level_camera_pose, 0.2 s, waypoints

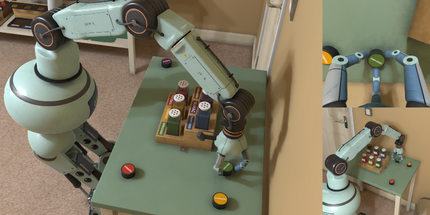R 205 927 756, 0 100 0, 66 0 75, 50, tips 0 -33 147, 29 16 147, -29 17 147. Base. Camera 954, 0 67 74, 100 0 0
R551732439500600500566500575050t500500500i500500500m500500500 B500500500

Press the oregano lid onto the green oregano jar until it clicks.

R551733439500600500566500575041t500505500i495497500m504497500
